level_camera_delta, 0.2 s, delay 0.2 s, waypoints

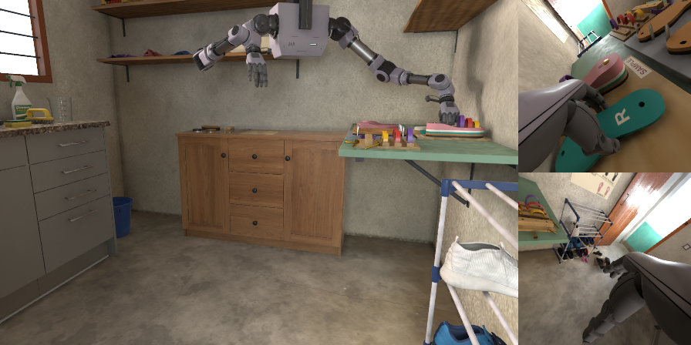R 5 -54 1511, 0 100 0, 22 0 -97, 96, tips 15 -12 123, 26 105 124, 5 106 125, -16 106 122, -40 102 103. L 889 158 1652, 0 100 -1, 24 1 97, 56, tips 15 -10 124, 23 -80 125, 5 -82 125, -11 -40 66, -27 -38 59. Base. Camera 1049, 0 22 98, 100 0 0

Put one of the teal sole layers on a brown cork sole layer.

R500500500 L499478500500500500483t501483498i499508499m500511498r500500496l500500496 B500500500
